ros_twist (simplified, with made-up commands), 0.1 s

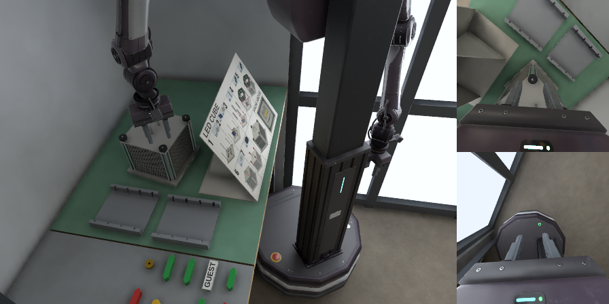R -40 -259 592, 0 0 -100, -100 0 0, 40. L 57 512 1031, 0 0 -100, 4 100 0, 44. Base. Camera -733 555 1724, 66 -21 -72, -38 -92 -8

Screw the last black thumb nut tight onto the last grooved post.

right_twist: {linear: {x: 0.000, y: 0.000, z: 0.000}, angular: {x: 0.00, y: 0.00, z: 0.00}}
right_gripper: {position: 0.040}
left_twist: {linear: {x: -0.009, y: -0.003, z: 0.158}, angular: {x: 0.00, y: 0.00, z: 0.00}}
left_gripper: {position: 0.044}
cmd_vel: {linear: {x: 0.000, y: 0.000}, angular: {z: 0.00}}
